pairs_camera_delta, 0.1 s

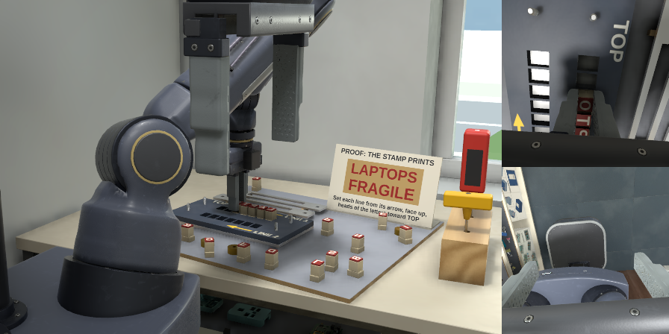R 2 -20 457, -1 97 24, -43 21 -88, 110. L -27 73 1310, -1 97 24, 56 -19 81, 16. Base. Camera 427, 1 -97 -24

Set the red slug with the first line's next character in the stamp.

R: position x=+0 y=+0 z=+0 rotation rx=+0.0 ry=+0.0 rz=-0.1 | L: position x=+0 y=+0 z=+0 rotation rx=+0.0 ry=+0.1 rz=-0.2 grip=+11 | base forward=+0 left=+0 turn_left=+0.0
